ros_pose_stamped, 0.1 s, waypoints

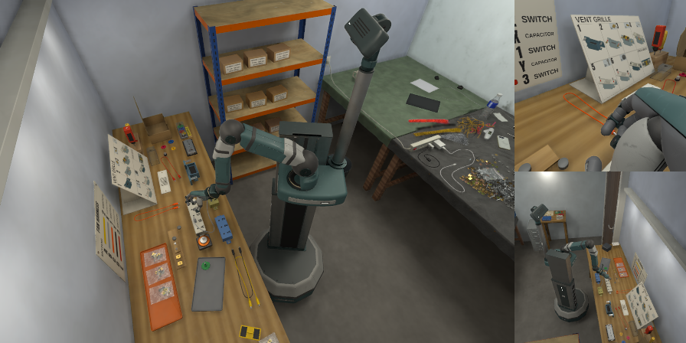R 111 -551 137, 48 -40 -78, -61 -79 3, 18, tips 17 24 106, 17 71 108, 6 44 74. Base. Camera 866 -132 1311, -66 -6 -75, -9 100 0
pose: {position: {x: 0.1108, y: -0.5506, z: 0.1369}, orientation: {x: 0.895, y: -0.298, z: 0.310, w: 0.119}}
gripper: {position: 0.0184}
thumb: {thumb_x: 0.0167, thumb_y: 0.0236, thumb_z: 0.1063}
index: {index_x: 0.0169, index_y: 0.0706, index_z: 0.1077}
middle: {middle_x: 0.0062, middle_y: 0.0435, middle_z: 0.0741}
base: {forward: 0.0000, left: 0.0000, turn_left: 0.000}

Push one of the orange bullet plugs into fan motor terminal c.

pose: {position: {x: 0.1134, y: -0.5805, z: 0.1369}, orientation: {x: 0.930, y: -0.251, z: 0.253, w: 0.095}}
gripper: {position: 0.0188}
thumb: {thumb_x: 0.0166, thumb_y: 0.0234, thumb_z: 0.1063}
index: {index_x: 0.0165, index_y: 0.0709, index_z: 0.1076}
middle: {middle_x: 0.0062, middle_y: 0.0434, middle_z: 0.0736}
base: {forward: 0.0004, left: 0.0000, turn_left: 0.000}
